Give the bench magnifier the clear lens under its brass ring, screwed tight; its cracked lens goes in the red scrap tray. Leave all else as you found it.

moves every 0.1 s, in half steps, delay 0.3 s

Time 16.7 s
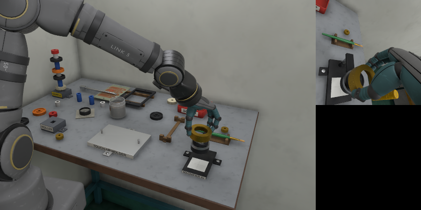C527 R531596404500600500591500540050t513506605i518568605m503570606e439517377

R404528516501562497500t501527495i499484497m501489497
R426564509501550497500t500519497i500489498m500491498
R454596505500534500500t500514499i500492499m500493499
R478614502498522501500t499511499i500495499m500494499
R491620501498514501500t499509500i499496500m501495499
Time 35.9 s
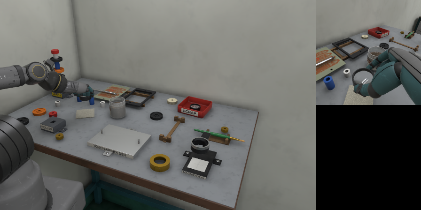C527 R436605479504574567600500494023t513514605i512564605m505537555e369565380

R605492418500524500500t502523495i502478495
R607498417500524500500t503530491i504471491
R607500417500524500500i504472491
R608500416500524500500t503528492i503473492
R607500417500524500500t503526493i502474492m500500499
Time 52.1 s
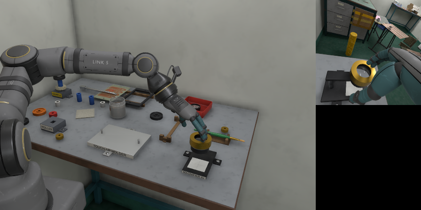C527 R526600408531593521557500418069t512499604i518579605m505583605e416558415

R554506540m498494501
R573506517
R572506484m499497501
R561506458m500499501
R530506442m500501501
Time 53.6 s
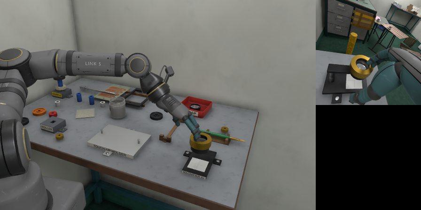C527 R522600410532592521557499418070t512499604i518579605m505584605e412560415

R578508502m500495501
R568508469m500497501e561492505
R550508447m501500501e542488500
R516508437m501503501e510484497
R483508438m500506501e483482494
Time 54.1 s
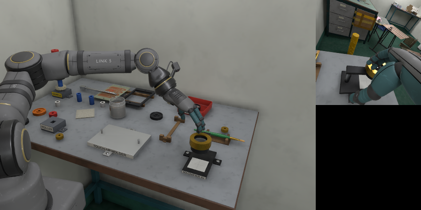C527 R530600419532593521557499418066t512499604i518579605m502577605e420562417

R452508454m499507501
R433508477m499506501
R429508510m498505500
R439508534
R465506554
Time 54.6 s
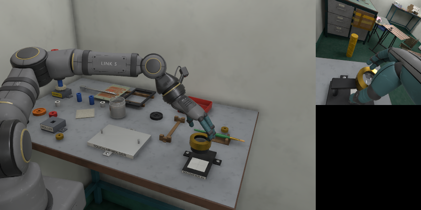C527 R532600408532592521557499418066t512499604i518579605m504577605e422559416

R493506562m497498501
R528506558m497495501
R555506544m498494501
R572508515m500495501
R575508485m500497501e572498508
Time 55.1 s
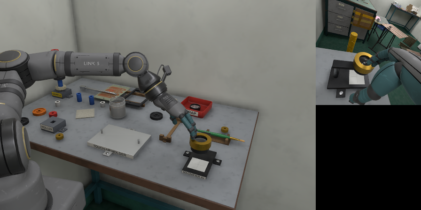C527 R522601414532592521557499418070t512499604i518579605m503585605e412561415

R559508458m501499501
R535508442
R500508437m500504501
R469508441m500508501
R442506465m499510501
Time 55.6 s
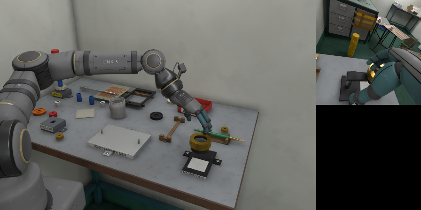C527 R534601416532593521557499418065t512499604i518579605m503574605e424562417

R430504488499500505500m498509501
R445496502492502514500m497507500
R476488503486502523500m497502500
R524488490479502531500m497499500
R560496476475500536500m500496500e612492507
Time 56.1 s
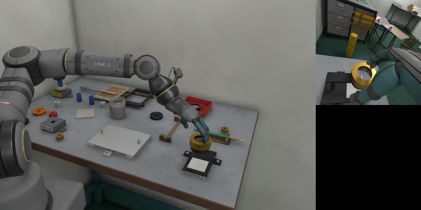C527 R528601407532592521557499418068t512499604i518579605m505582606e417558415

R564514475474500539500e620504505
R546530487476500538500m501497500
R521532497483500526500
R507524500
R501514502
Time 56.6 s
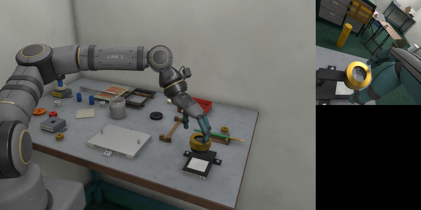C527 R531600404512599507557499418068t512499604i518579605m503581605e430557416

hold
R500502500
hold
hold
Rt500507500i500493500m500495500
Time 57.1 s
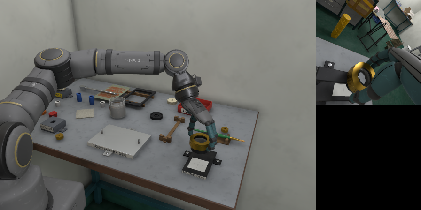C527 R533605404500600500557500418068t512499604i518579605m503580605e437560416

Rt500512500i500488500m500489500
Rt500513500i500487500m500488500
Rt500502500m500488499
R501500502500502500500t501507500i500495500m500499499
Rt502525497i500485499m501495499
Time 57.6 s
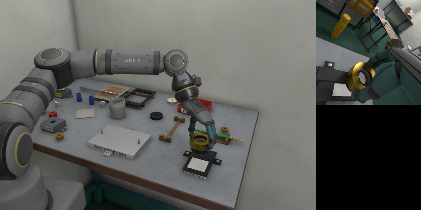C527 R533605404500600500557500418054t512505604i518572605m503572606e437559416

R499500503500510500500t503541489i499476495m501490497
R500498500500518500500t504544487i499471494m501486497
R502498499500532500500t505544486i499469492m500484496
R502498499500540500500
R500500500500546500500
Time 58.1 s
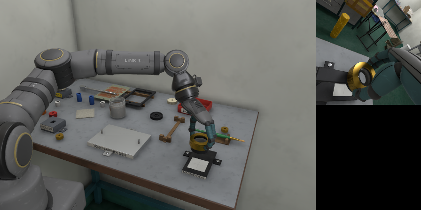C527 R533605404500600500555500416050t512508604i518571605m504571605e438560416

R499500498500548500500t509544485
R499498498500548500500
R499498498500544500500
R499498498500532500500
Rt511544485
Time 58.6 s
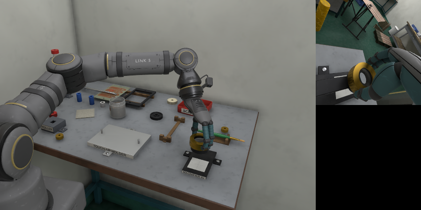C527 R533605404500600500528500404049t508508604i519570605m504571605e444563416

hold
Rt513544485
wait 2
R500498500500514500500t514544485
R500498500500522500500
R500498500500522500500
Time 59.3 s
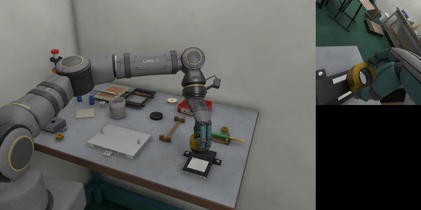C527 R533605404500600500512500401049t508508604i520570605m504571605e450564414

Rt517544484
hold
hold
Rt520544484i495469492m499483496
hold
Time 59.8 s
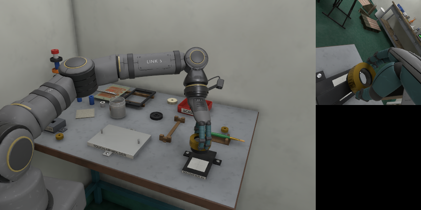C527 R533605404500600500504500400049t506509604i521569605m504571605e453564413

R499498498
R497498499t521545483
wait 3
R499498498t515535492i498476495m499487498
Rt507512500i498492500m500496500
Rt500499500i500501500m500501500
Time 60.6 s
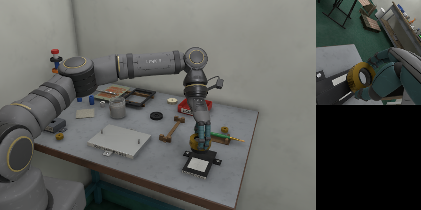C527 R533605404500600500504500400049t507508604i519570605m504571605e452564413

R500494500t500499500m500501500
R500480500t501499500i500502500m500502500
R497458499t501499500i500502500m500502500
R492428498501500490500t502496499i499505500m500506500e482478501
R485408498503496477500t504490499i499510500m500510500
R470406497502490457500t504488500i499514499m500514500
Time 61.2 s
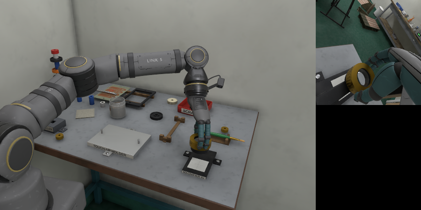C527 R533603404500600500502500400055t507505604i520573606m503573605e453564413

R458416493503484440500t504488500i499511499m500511500
R450430490505482427500t502494500e335512525
R446440488507480423500e331540513
R448448487509482422500i499499500m500500499e340554498
R452454487510482427500t501501500m500499499e359566487
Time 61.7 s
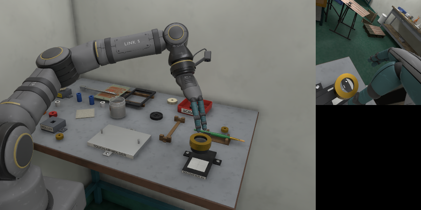C527 R528586403526597503508501400080t512491604i519588605m503588606e439559416

R466468490509488448500i500501500m500499500
hold
hold
hold
hold
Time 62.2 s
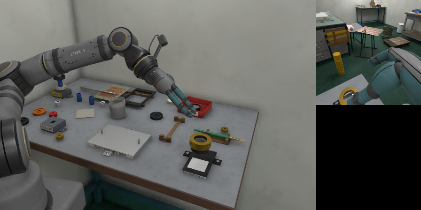C527 R520575401568572515521500402080t513492604i518585606m503588605e408568415

R502500499500500500500
hold
hold
hold
R501500502
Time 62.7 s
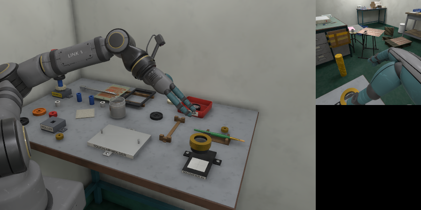C527 R520575401569571515521500402080t513491603i518587605m503588605e406569415

hold
hold
hold
hold
hold
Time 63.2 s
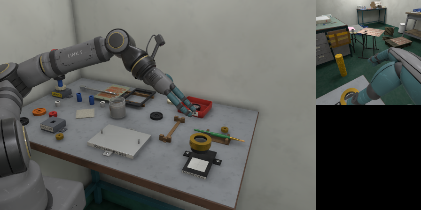C527 R520575401569571515521500402080t513491603i518587605m503588605e406569415

done
